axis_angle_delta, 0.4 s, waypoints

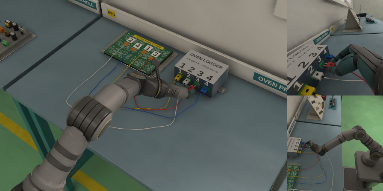R 685 -39 50, 82 1 -58, 2 -100 0, 5, tips 13 25 104, 13 50 105, 6 37 54. Base. Camera -32 -485 965, 49 45 -75, 64 -77 -5

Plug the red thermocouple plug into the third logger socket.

position: 0.5 -0.2 -0.4; rotation: -0.03 -0.07 1.00 1.0; gripper: 0.0; thumb: 0.1 1.0 -0.3; index: 0.1 -0.9 -0.3; middle: 0.0 0.1 -0.1
base: 0.0 0.0 0.0
